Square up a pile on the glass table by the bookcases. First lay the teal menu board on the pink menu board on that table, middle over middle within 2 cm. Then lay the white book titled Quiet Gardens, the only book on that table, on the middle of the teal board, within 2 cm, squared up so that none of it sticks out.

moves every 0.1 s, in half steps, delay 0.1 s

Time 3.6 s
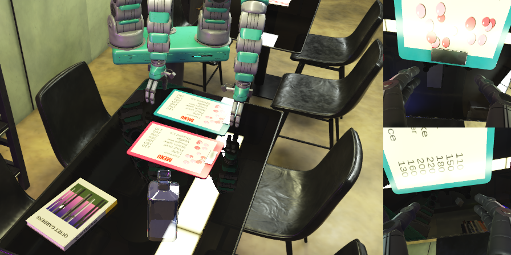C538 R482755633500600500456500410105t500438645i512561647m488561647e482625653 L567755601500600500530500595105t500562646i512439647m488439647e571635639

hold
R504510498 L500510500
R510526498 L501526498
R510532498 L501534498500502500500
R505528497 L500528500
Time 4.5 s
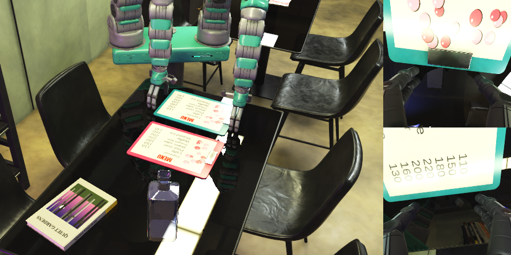C538 R484761632500600500456499410105t500438645i512561647m488561647e484630648 L567761601500600500531500595106t500562646i512439647m488439647e572639637

L497502500
R506502500 L493502502
R511502496 L488502505
R515502495 L486502507
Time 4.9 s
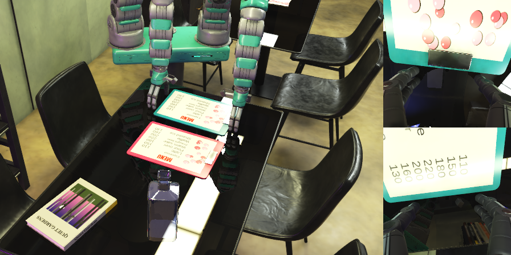C538 R484761632500600499456499410106t500438645i512561647m488561647e484630648 L566761601500600500530500595106t500562646i512439647m488439647e571639637

R512502495i500499500 L488502505
R510502495m500499500 L488502505i500501500
R511502493500500497500i500498500 L488502505502500501500
R508500494496500489500i500497500m500498500 L488500505505500510500
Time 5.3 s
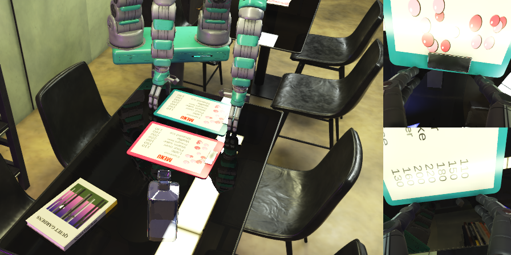C538 R486761632499600500455500411107t500439645i512563646m488562646e486631648 L565761602501600499530501595106t500562646i512438647m488439647e570639637

R506496492493500481500 L489496501509502521500
R503488484491500479500m500498500 L487488491511502528500i500502500
R501480472493498484500t500498500i500495501 L486484483511500528500t500501499
R496480462493498484500 L480486475510500519500i500503500
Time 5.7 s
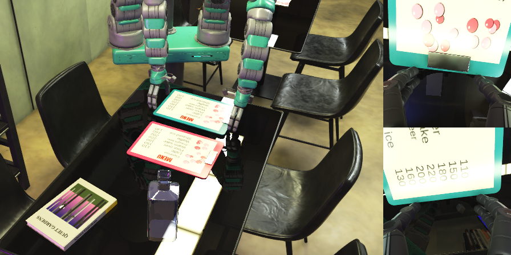C538 R485760630509599496455500411105t500439646i512563646m488560646e475629645 L565759600488599504530500595106t500561646i512438646m488439647e578642638

R495486456493500484500i500494501m500501500 L475492468
R498494469495500488500t500498500i500494501 L476498479i500504501
hold
hold
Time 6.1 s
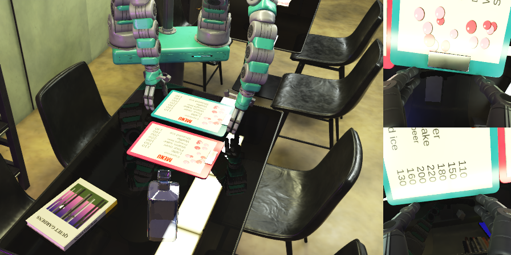C538 R483758624517598493455501411106t500438646i512562646m488561646e462628641 L564758594483598507530499595106t500562645i512438646m488439647e578645634

R510496495i500494502 Li500504501
R508496491 L483500504t500500501
R504492474 L478494486
R495488451 L470490464i500504501
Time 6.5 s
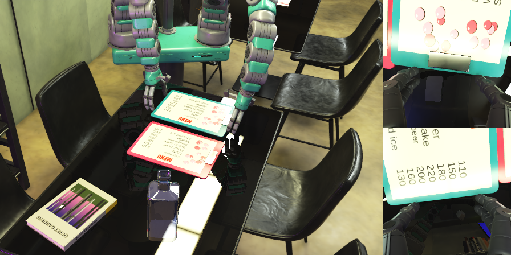C538 R483758623517598493455501411106t500438646i512561647m488561646e461628641 L563757593483598507530499595107t500563645i512439646m488439647e578645634

R487484420 L464488435
R481484399 L456488413500500503500
R476488390 L451492403i500504501
R474492386 L451492397
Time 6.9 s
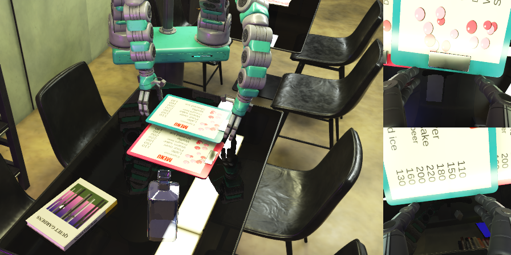C538 R479755610517598493456501410106t500437646i512561647m488561646e459627635 L560755581483598507529498596106t500562646i512439646m488439647e568648626

R474494386500500497500 L449496396500500503500e427548425
R472496384498498499500t500501500 L449496396499500502500t500499500i500504501e444548424
R475502394 L451500403e462552431
R477504404 L453504413499502502500e475558440
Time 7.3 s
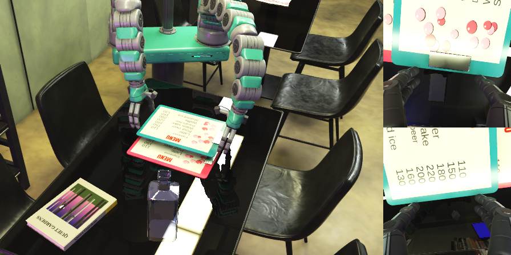C538 R471754585517598494457502410106t500438646i512561647m488561646e455630623 L552753556483598507528498596106t500563646i512439647m488439647e555658610

R484508420498500499500 L457510427500502500500e483562452
R489512433499500502500i500494500 L461514443497502497500i500504501e483558464
R495518454t500501500 L467518461497502497500t500499500
R501522472499500502500 L473524482497502497500
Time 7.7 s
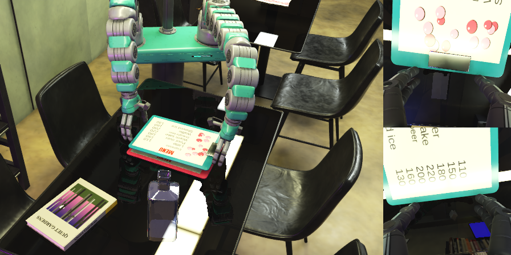C538 R466757571515599495457502410106t500438645i512561647m488561646e452636612 L547755542486599506528498596106t500562645i512439647m488439647e551670600

R505518485 L477518493
L480512502
R508500497498500499500
Ri500494501 Li500505501
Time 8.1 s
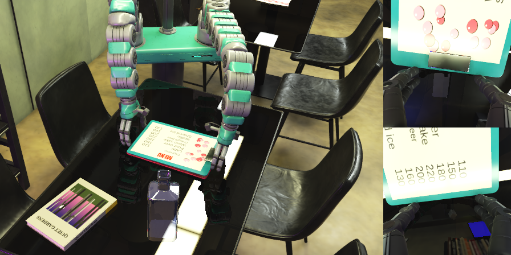C538 R465760568514599495457501410106t500437645i512561646m488561646e452640609 L546758540488599504528499596106t500562645i512439647m488439647e549675598

Rt500502500
R508498497 L485502503502502501500
R505500497500500500500 L487504502500502500500
R500502500t500498500i500499502m500504500 L492504501500502500500t500503501i500501501m500496500
